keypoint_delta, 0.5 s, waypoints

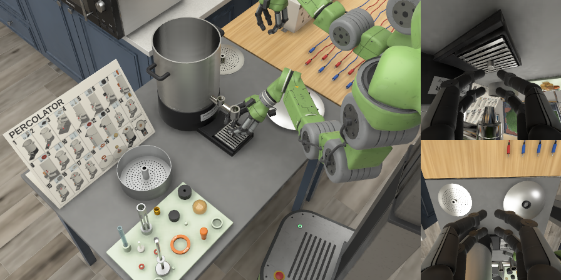R 217 986 1217, 0 100 0, 75 0 -67, 12, tips 19 -14 146, 18 14 147, -18 14 147, -18 -14 146. L 87 1183 922, -68 71 -18, 26 1 -97, 21, tips 19 18 147, 18 -18 146, -18 -17 146, -18 17 146. Base. Camera 1256, 1 81 59, 100 -1 0

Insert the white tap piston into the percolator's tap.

R500500500t500500500i500500500m500500500 L553499489516503480504503485t500501500i500499500m500500500r500500500 B500500500
